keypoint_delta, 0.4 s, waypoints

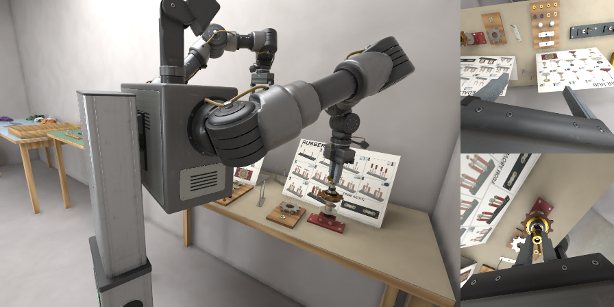R 398 296 780, 0 100 0, 20 0 -98, 18. L 150 35 1122, 0 100 0, -59 0 81, 110. Base. Camera 488, 1 27 96, 100 -5 0

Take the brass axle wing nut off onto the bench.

R504485494502501492497501509 B500500500
